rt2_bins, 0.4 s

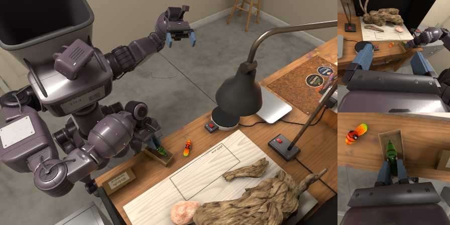R 570 152 72, 43 12 -90, 29 -96 1, 19. L 341 460 312, 89 -40 -21, -39 -92 11, 94. Camera 1031 -67 882, -54 34 -77, 57 82 -3

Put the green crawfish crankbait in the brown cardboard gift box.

0 128 128 108 128 128 128 216 128 128 128 128 128 128 0
